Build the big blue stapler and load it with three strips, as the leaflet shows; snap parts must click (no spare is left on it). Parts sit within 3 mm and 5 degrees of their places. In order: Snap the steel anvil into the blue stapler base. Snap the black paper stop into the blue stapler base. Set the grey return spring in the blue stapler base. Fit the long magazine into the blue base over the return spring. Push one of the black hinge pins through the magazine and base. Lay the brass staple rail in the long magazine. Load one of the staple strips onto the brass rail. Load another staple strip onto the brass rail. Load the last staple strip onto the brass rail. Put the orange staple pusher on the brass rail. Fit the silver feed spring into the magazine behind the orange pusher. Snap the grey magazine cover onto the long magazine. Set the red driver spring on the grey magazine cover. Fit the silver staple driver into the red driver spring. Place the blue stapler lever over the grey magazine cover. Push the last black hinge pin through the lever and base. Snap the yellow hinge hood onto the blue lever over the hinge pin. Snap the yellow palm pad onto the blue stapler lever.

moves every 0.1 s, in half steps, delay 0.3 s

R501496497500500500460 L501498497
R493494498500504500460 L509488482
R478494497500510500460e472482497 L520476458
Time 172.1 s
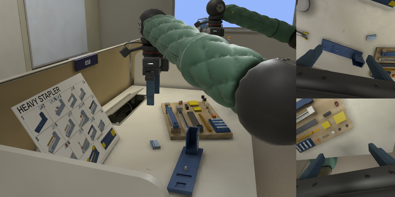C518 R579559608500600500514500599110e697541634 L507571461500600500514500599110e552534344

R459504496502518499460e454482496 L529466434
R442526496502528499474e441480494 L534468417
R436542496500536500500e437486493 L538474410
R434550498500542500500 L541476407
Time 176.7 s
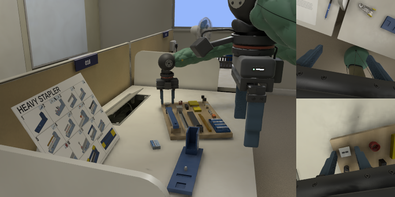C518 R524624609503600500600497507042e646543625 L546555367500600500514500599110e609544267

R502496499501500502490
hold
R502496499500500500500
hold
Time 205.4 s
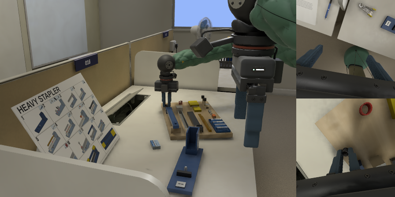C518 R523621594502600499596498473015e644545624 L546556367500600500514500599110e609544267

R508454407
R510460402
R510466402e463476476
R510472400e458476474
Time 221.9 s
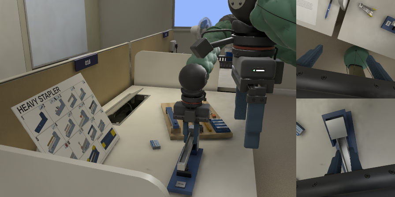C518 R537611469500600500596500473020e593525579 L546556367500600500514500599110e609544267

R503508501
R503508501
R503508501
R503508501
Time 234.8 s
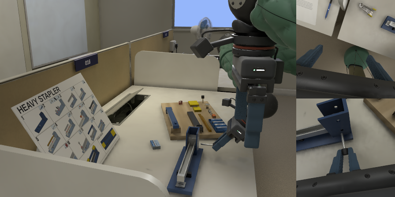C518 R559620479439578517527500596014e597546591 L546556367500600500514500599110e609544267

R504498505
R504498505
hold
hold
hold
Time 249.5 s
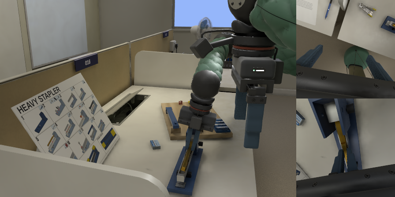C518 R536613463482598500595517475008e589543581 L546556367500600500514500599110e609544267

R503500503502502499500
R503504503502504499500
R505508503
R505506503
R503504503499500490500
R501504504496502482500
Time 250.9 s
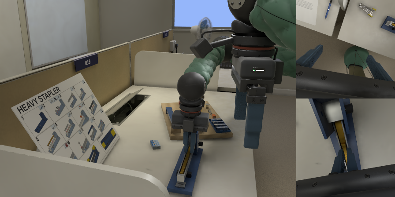C518 R536616463500600499596500473008e587547579 L546556367500600500514500599110e609544267

hold
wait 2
R503498503500500500514
hold
hold
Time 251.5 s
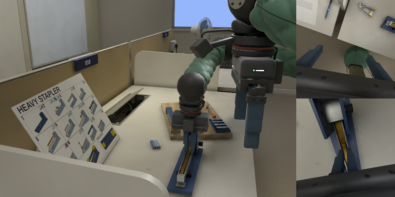C518 R536616463500600499596499473008e587547579 L546556367500600500514500599110e609544267

hold
hold
hold
hold
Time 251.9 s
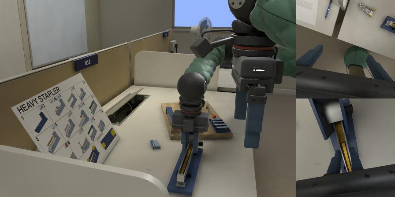C518 R536616463500600499596499473022e587548579 L546556367500600500514500599110e609544267

R503478503500502500500
R504456507500506500500
R514438523500514500500
R524432543502520499500
R532438561500526500500
R539452574500532500500e551478555
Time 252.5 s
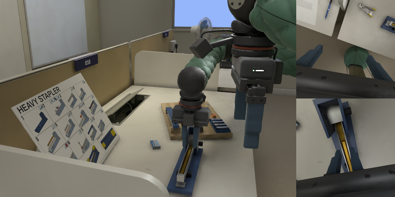C518 R536611464500600499595499470022e587545579 L546556367500600500514500599110e609544267

R540468578502534499500
R539476574501534497500
R537484570501534497500
R537490568502532499500
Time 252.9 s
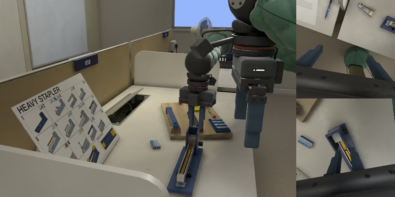C518 R544599480500600500586500448022e600538593 L546556367500600500514500599110e609544267

R537492568502532499500
R537494568499534498500e555504545
R534498567499534498500e557504545
R534500567502532499500
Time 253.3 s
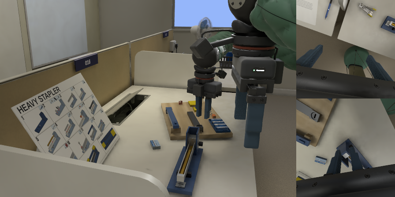C518 R552596495501600501570500429022e613539605 L546556367500600500514500599110e609544267

R537504568502534499500
R537504568500534500500
R538508572499534498500
R539510574501532497500e567516539
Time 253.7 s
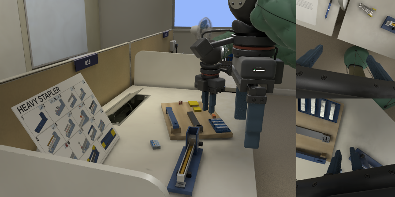C518 R559597509502600500550499413022e627540615 L546556367500600500514500599110e609544267

R540516579502532499500e576516539
R542522579502532499500
R539530574501528497500
R532534561501522497500
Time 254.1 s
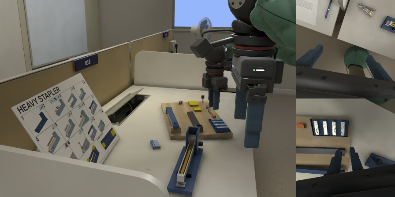C518 R566599522502600500530499405022e639543622 L546556367500600500514500599110e609544267

R522534541500516500500
R514530523500510500500
R507518510
R503504503
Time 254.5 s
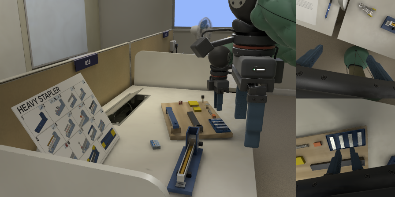C518 R574607537503600500510499400022e658550630 L546556367500600500514500599110e609544267

hold
hold
hold
hold
R501498497
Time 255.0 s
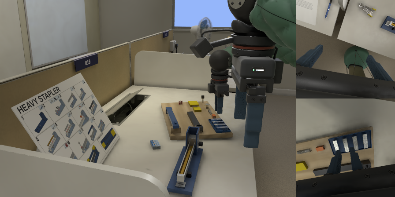C518 R575610539503600500508500400022e660552631 L546556367500600500514500599110e609544267

hold
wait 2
R502516499501502502500
R501534502
R501538502
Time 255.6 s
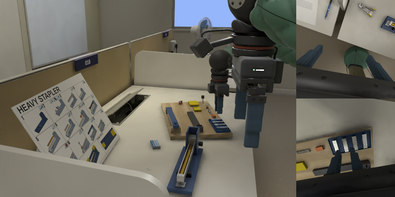C518 R575610539504600500508500400022e660552631 L546556367500600500514500599110e609544267

R500532500e489508497
R502526499e491502499
R502518499
R502510499
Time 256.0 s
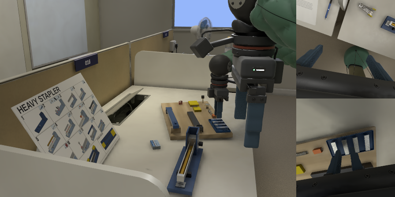C518 R575615539503600500507500400022e659554631 L546556367500600500514500599110e609544267

R503506501
R503502501
hold
R502498499500500500486
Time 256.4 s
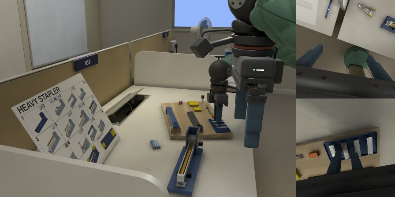C518 R575620539503600500507500400022e659554631 L546556367500600500514500599110e609544267

hold
hold
hold
hold
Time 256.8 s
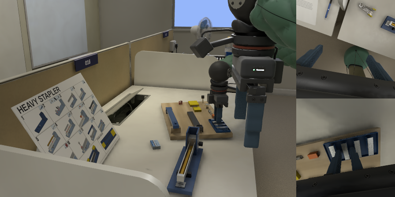C518 R575621539503600500507500400022e659555631 L546556367500600500514500599110e609544267

hold
R498478494500498500500
R493458483501494502500
R483450461501488502500
R476448438503482501500
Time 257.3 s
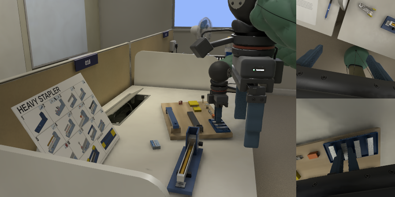C518 R574619538503600500508500400012e659554630 L546556367500600500514500599110e609544267

R468454422503478503500e407462459
R464460415503476503500e404464456
R461464412503472503500e399466447
R462470409501468504500e399474440
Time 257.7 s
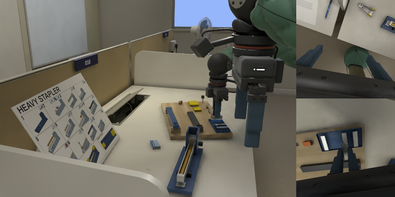C518 R570610529502600502518501402012e650550627 L546556367500600500514500599110e609544267

R462474409502468506500e404476438
R463478413502468506500e410478437
R463480413504466505500e414478435
R464482415503466503500
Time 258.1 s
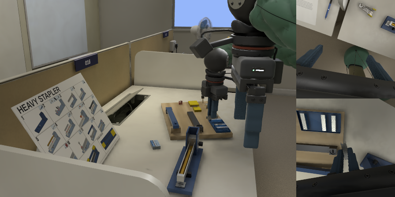C518 R562604510499600504538504408012e630542617 L546556367500600500514500599110e609544267

R463486417501468504500
R463488419502468506500
R465490417502466506500e430488426
R464490415504466505500
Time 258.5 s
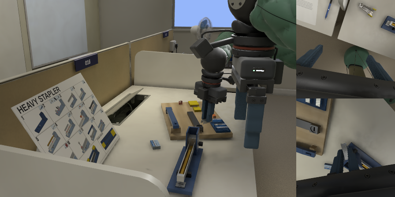C518 R552600489494600506562508422012e608537600 L546556367500600500514500599110e609544267

R463492411504466505500
R463498411502468506500
R460502410501468504500
R460504408501468504500e440506412
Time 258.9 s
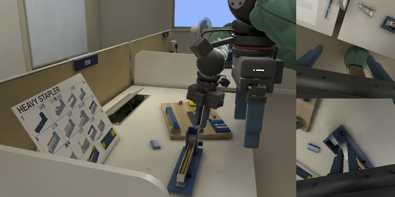C518 R543598470490599507579512440012e594534584 L546556367500600500514500599110e609544267

R462510409502470506500e444508411
R463518413502474506500e449512414
R469530424501478504500
R474536439501484502500
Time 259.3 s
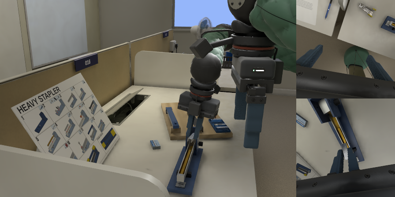C518 R535600453486599506589515458012e585534571 L546556367500600500514500599110e609544267

R484540463501488502500
R492536482499492503500
R500524494499496503500
R503510501
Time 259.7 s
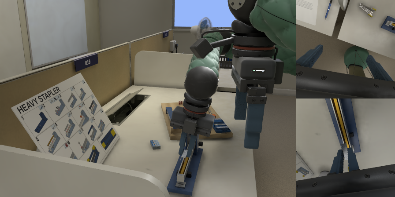C518 R528608437484599505595517472012e575538554 L546556367500600500514500599110e608544267

hold
hold
hold
hold
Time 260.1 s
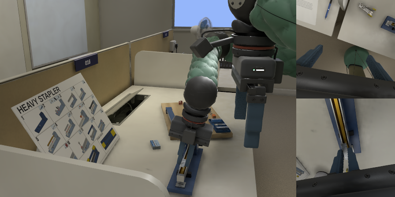C518 R528612436483598504595518474012e574540553 L546556367500600500514500599110e609544267

hold
hold
hold
R501496504
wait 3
R503500501
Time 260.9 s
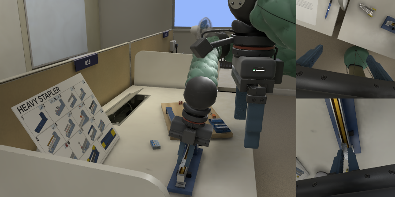C518 R528612436483598504595518474012e574540554 L546556367500600500514500599110e608544267

R503504503
R503508503
R503508503
R504506501
R504504501
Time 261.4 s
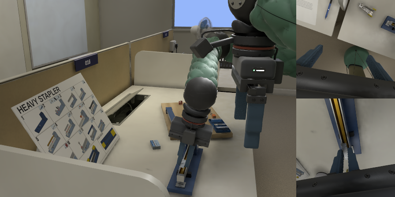C518 R528613436483598504595518474012e574540554 L546556367500600500514500599110e608544267

R504504501499500498500
R503502501498500492500
R500502500495500485500
R497502499493500479500
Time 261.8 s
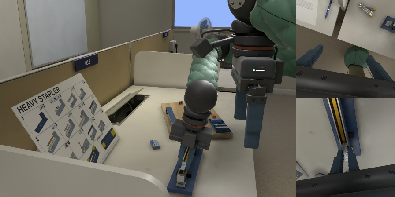C518 R528615436483599504595517474012e574542554 L546556367500600500514500599110e608544267

R497500499495500477500
R500500500497500484500
hold
R503498501
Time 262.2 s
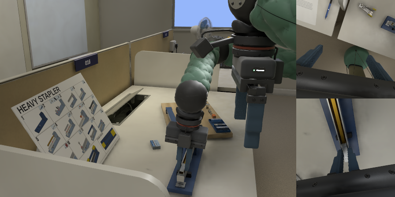C518 R528616436495600501596505474012e573545554 L546556367500600500514500599110e608544267

hold
hold
hold
R501498502500500500510
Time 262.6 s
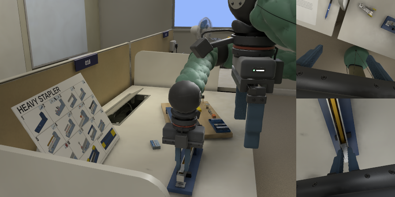C518 R528616436500600500596500474012e573547553 L546556367500600500514500599110e609544267

hold
R503496501
hold
hold
hold
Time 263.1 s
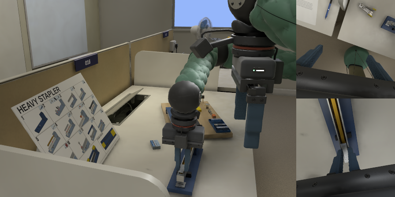C518 R528616436500600500596500474022e573547553 L546556367500600500514500599110e608544267

R505478509500504500500
R511460520500508500500
R524450543500514500500
R537454564500520500500e531476555
R545460580500526500500
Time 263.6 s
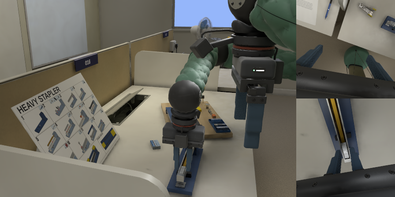C518 R528613437500600500596500472022e574545555 L546556367500600500514500599110e608544267

R549468587500530500500
R547476588499534498500
R546480584501534497500
R545484580501534497500e548492564
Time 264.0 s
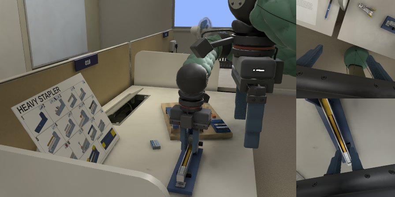C518 R535605449500600500591500459022e580540566 L546556367500600500514500599110e608544267

R544488576501534497500
R542488577501536497500
R542492577501536497500
R542494577500534500500
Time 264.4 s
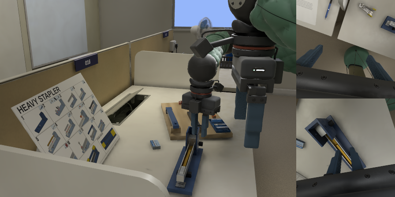C518 R544602466501600500578500438022e592538583 L546556367500600500514500599110e609544267

R544496576500534500500e561502560
R544496576501534497500
R542496577501534497500
R543500581502534499500
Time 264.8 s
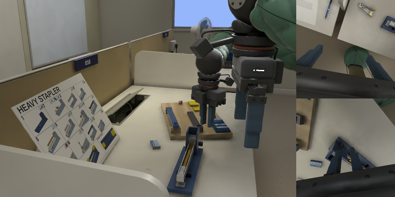C518 R553600482501600500559499420022e605538597 L546556367500600500514500599110e609544267

R547504586500534500500
R550508589499534498500e586518558
R550514589501532497500
R545520582502528499500
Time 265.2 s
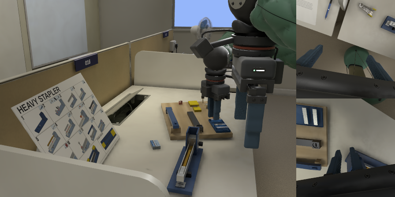C518 R563600501502600500534499406022e625540614 L546556367500600500514500599110e609544267

R536526566502520499500
R526532546499514498500
R515530527500510500500
R508518512
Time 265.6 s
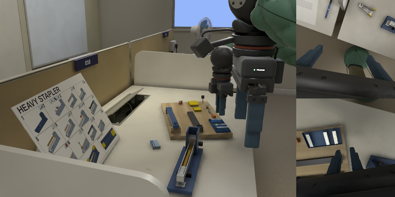C518 R573604519502600500513499401022e644546624 L546556367500600500514500599110e609544267

hold
R502498499
hold
R503498501
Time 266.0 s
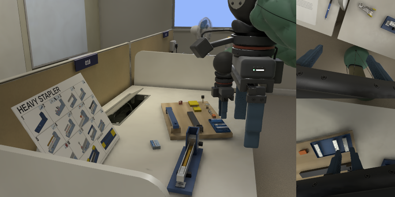C518 R576610524503600499507499400022e648548626 L546556367500600500514500599110e609544267

hold
R502508499
R502524499499500498500e488504495
R502534499
R502536499
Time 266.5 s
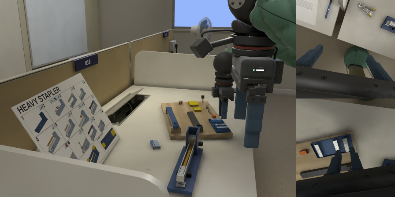C518 R576610524503600500507499400022e648549626 L546556367500600500514500599110e609544267

R503530501
R503522501
R502514499
R500508500
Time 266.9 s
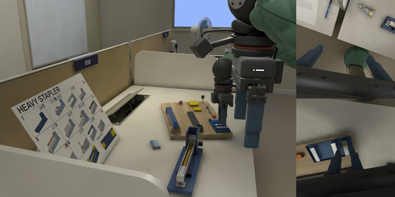C518 R576617524504600499507499400022e647551626 L546556367500600500514500599110e609544267

R501504502
hold
hold
R502498499500500500486
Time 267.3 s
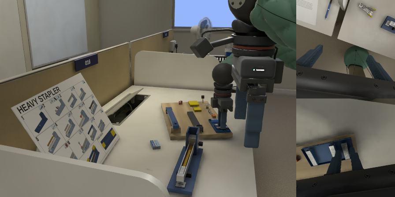C518 R576621524504600499507499400022e647552626 L546556367500600500514500599110e609544267

hold
hold
hold
hold
hold
